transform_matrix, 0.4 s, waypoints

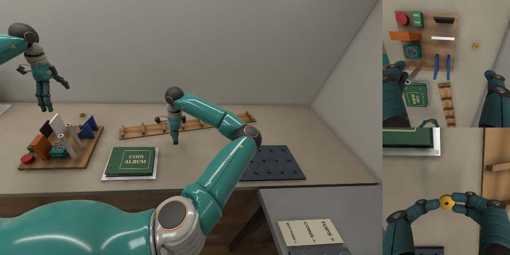R 521 -223 56, 1 0 -100, 100 6 1, 19, tips 0 -19 129, 12 16 130, -12 17 131. L 608 261 219, 0 0 -100, 100 0 0, 126, tips 0 83 140, 12 -82 142, -12 -82 142. Base. Camera -32 -229 651, 72 -9 -68, -6 -100 6
right matrix: -0.062 0.998 0.009 0.521 0.998 0.062 -0.004 -0.223 -0.005 0.009 -1.000 0.056; gripper: 0.019; thumb: 0.000 -0.019 0.129; index: 0.012 0.016 0.130; middle: -0.012 0.017 0.131
left matrix: 0.003 1.000 -0.005 0.608 1.000 -0.003 0.001 0.261 0.001 -0.005 -1.000 0.219; gripper: 0.126; thumb: 0.000 0.083 0.140; index: 0.012 -0.082 0.142; middle: -0.012 -0.082 0.142
base: 0.000 0.000 0.000

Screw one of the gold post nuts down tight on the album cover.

right matrix: -0.281 0.960 0.006 0.496 0.960 0.281 -0.004 -0.079 -0.005 0.005 -1.000 0.056; gripper: 0.004; thumb: 0.000 -0.015 0.127; index: 0.012 0.013 0.129; middle: -0.012 0.012 0.128
left matrix: 0.003 1.000 -0.004 0.608 1.000 -0.003 0.000 0.261 0.000 -0.004 -1.000 0.219; middle: -0.012 -0.081 0.142
